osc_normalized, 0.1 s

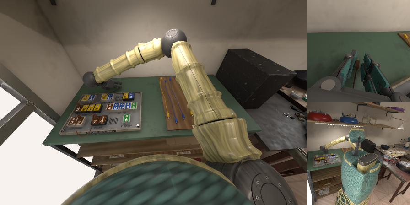R 842 -21 46, 51 -56 -65, -74 -68 1, 22. Base. Head -22 46. Camera 125 -31 528, 64 -26 -72, -38 -93 0

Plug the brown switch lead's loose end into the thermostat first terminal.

[0.005, -0.005, -0.025, 0.007, -0.015, 0.010, 0.61, 0.000, 0.000, 0.000, 0.000, 0.000]
